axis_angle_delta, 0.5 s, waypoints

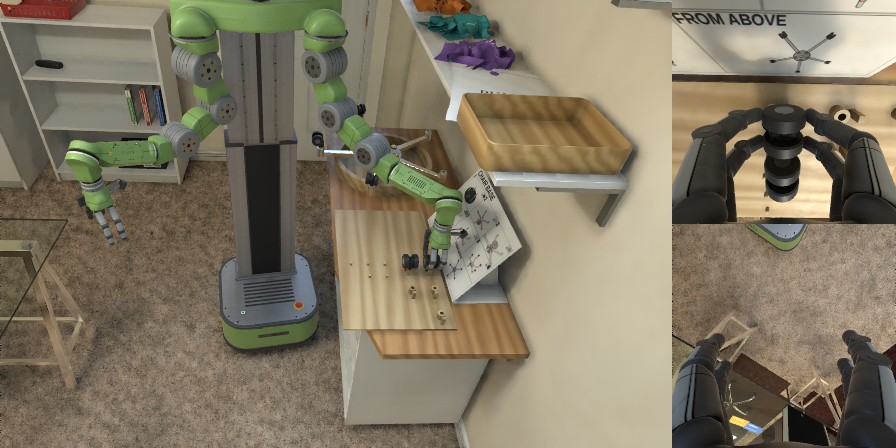R 326 -511 975, 0 0 -100, 86 52 0, 126, tips 18 -74 147, 18 74 147, -18 74 147, -18 -74 147. L 502 520 853, 0 0 -100, 99 -17 0, 42, tips 19 29 146, 18 -30 146, -18 -30 146, -18 29 146. Base. Camera 1533 -118 1978, -73 20 -65, 21 98 7

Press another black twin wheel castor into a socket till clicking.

right position: 0.0 0.0 0.0; rotation: 0.43 0.36 0.83 0.5
left position: -0.5 0.3 4.0; rotation: -0.19 0.05 -0.98 0.6; gripper: 2.7; thumb: 0.0 -3.3 -1.4; index: 0.0 4.7 -2.4; middle: 0.0 4.9 -2.5; ring: 0.0 -4.6 -2.4
base: 0.0 0.0 0.0
